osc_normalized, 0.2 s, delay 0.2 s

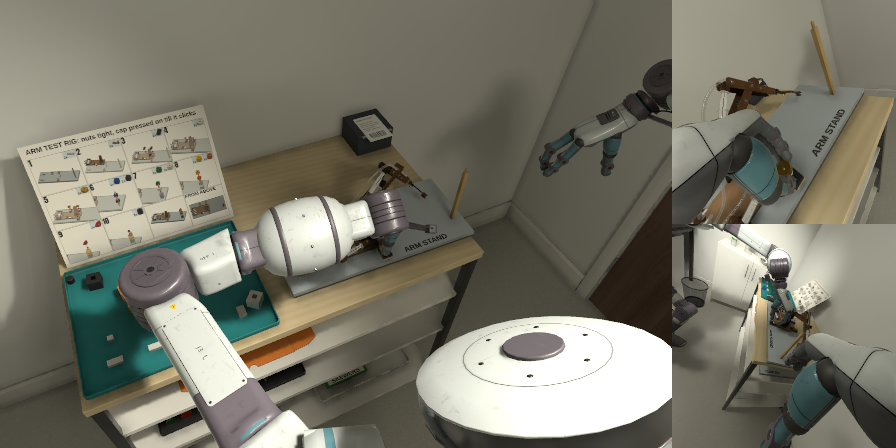R 805 -449 223, 0 1 -100, 9 100 1, 119, tips 21 -14 152, 30 130 154, 6 130 155. L 742 9 61, -1 -2 -100, -99 16 1, 23, tips 23 -36 152, 34 -78 154, 9 -81 154. Base. Camera -36 240 1015, 66 -9 -75, -10 -99 4

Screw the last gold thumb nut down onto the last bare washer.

[0.000, 0.000, 0.000, 0.000, 0.000, 0.000, -1.00, 0.000, 0.000, 0.000, 0.000, 0.000, 0.000, 0.000, 0.000, 0.000, 0.003, -0.005, -0.002, 0.003, -0.004, -0.478, 0.97, 0.011, -0.123, -0.039, -0.006, 0.072, -0.019, -0.007, 0.065, -0.029, 0.000, 0.000, 0.000]
